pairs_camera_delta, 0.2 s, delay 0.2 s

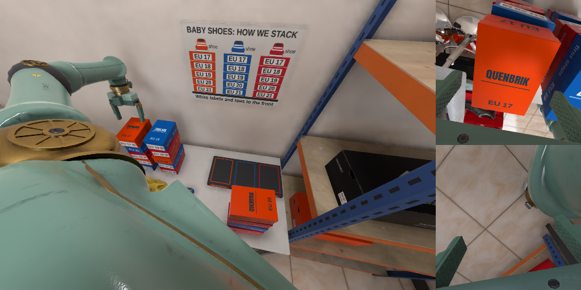R 233 819 549, 0 63 77, -75 -52 42, 110. L -415 -128 692, -3 81 59, 99 12 -11, 110. Base. Head 41 50. Camera 1506, 0 -64 -77

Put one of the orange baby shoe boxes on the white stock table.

R: position x=+0 y=+0 z=+0 | L: position x=-2 y=+17 z=+6 rotation rx=+0.2 ry=-0.2 rz=+0.2 | base forward=+0 left=+0 turn_left=+0.0
